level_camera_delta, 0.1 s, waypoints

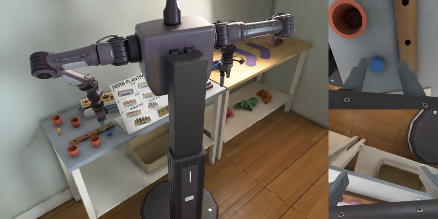R 336 787 1349, 0 100 0, -48 0 -88, 110. L -387 909 1103, 0 100 0, -41 0 91, 48. Base. Camera 985, -2 59 81, 100 4 0

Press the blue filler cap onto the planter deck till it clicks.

R499500499500500500500 L530514502501502500500 B500500500
